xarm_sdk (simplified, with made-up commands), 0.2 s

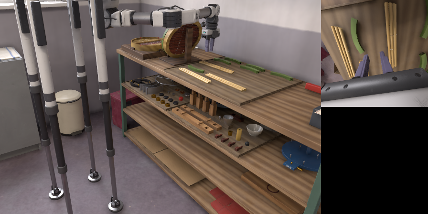R 782 -230 960, 0 1 -100, 100 7 0, 29. Base. Camera -412 -1375 1365, 53 72 -44, 81 -58 2
arm.set_servo_cartesian([781.6, -229.9, 959.8, 180.0, -0.3, 94.2])
arm.set_gripper_position(222)
base.move(0.0, 0.0, 0.0)

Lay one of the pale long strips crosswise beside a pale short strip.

arm.set_servo_cartesian([804.6, -230.9, 937.7, 180.0, -0.3, 93.2])
arm.set_gripper_position(385)
base.move(0.1, 0.0, 0.0)
